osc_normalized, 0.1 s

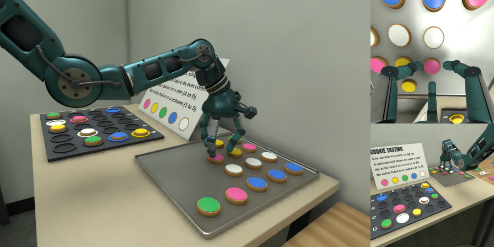R 585 -187 46, 0 -1 -100, -79 62 0, 53, tips 0 -35 152, 30 17 153, -30 17 152. Base. Camera 140 -502 296, 67 66 -33, 72 -70 5

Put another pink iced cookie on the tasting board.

[0.000, 0.002, -0.025, 0.000, 0.000, 0.000, 0.29, 0.000, 0.000, 0.000, 0.000, 0.000, 0.000, 0.000, 0.000, 0.000, 0.000, 0.000, 0.000]
